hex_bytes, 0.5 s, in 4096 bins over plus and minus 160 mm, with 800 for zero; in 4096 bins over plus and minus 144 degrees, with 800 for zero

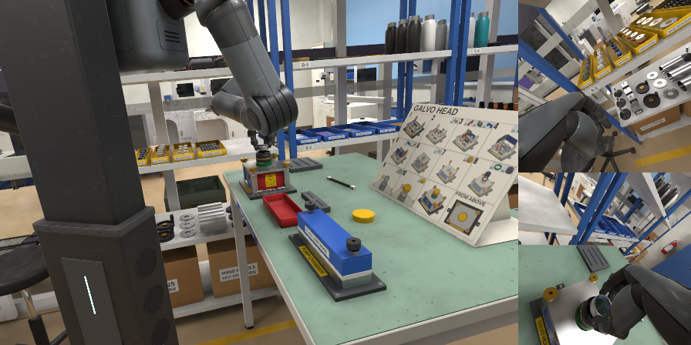R -8 217 1106, 0 100 0, 72 1 69, 34, tips 17 21 123, 26 71 124, 6 71 124, -14 42 56. L -592 289 1116, 1 100 0, 46 -1 -89, 12, tips 16 -32 123, 25 -61 124, 6 -61 125, -13 -40 67. Base. Camera 377, -2 28 96, 100 8 0

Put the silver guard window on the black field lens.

80581486F7FC8027FDCC3800800800800800800800800800800800800800800800800800800DEF800800800800800800800800800800800800800800800
